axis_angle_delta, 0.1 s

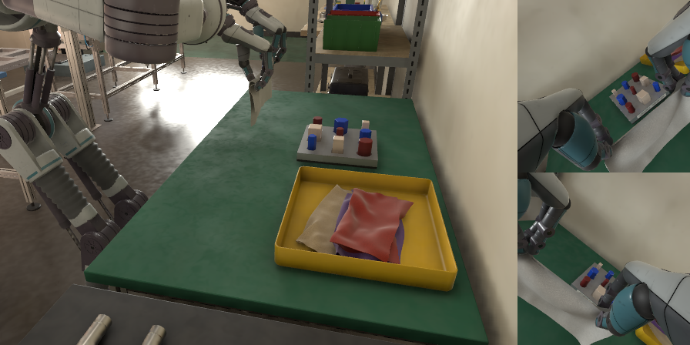R 574 75 989, 8 1 -100, 99 15 8, 0, tips 23 50 154, 31 68 156, 5 60 155. L 575 267 1007, 8 -1 -100, -99 14 -8, 0, tips 21 -46 153, 30 -59 154, 5 -55 152. Base. Camera 840 -1033 1303, -20 86 -47, 97 23 0

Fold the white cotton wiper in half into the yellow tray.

right position: 0.2 -3.6 0.1; rotation: -0.75 -0.66 -0.01 0.7; thumb: 0.2 2.6 -1.1; index: -0.2 -1.9 -0.8; middle: 0.1 -0.8 -0.4
left position: 0.1 -3.6 0.1; rotation: 0.30 -0.95 0.02 0.8; thumb: 0.5 -3.5 -1.6; index: -0.2 2.3 -1.2; middle: 0.2 0.6 -0.4
base: 0.0 0.0 0.0
